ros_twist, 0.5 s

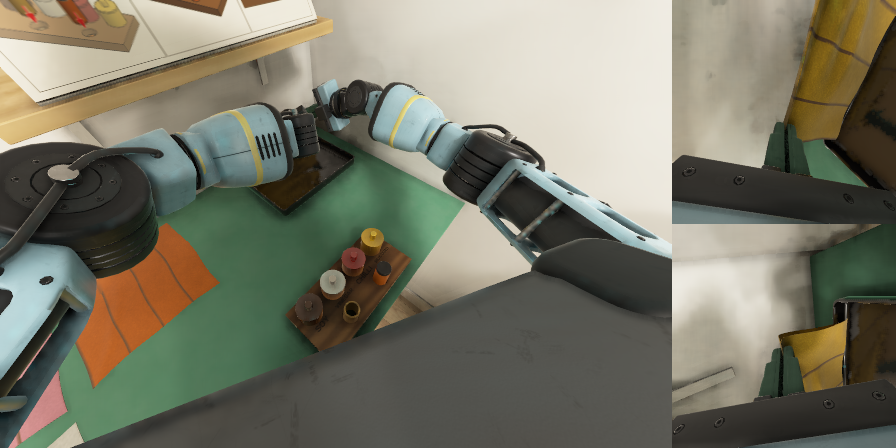R 840 -161 137, 76 47 -45, -36 -27 -89, 2. L 735 18 143, 76 47 -45, -38 -24 -89, 2. Base. Head -19 54. Camera 196 -23 481, 55 -19 -81, -32 -95 0

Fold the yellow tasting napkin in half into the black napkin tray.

right_twist: {linear: {x: -0.052, y: -0.029, z: -0.043}, angular: {x: -0.11, y: 0.18, z: 0.00}}
right_gripper: {position: 0.003}
left_twist: {linear: {x: -0.051, y: -0.031, z: -0.044}, angular: {x: -0.10, y: 0.17, z: -0.01}}
left_gripper: {position: 0.003}
cmd_vel: {linear: {x: 0.000, y: 0.000}, angular: {z: 0.000}}
head: {pan: 0.00, tilt: 0.00}
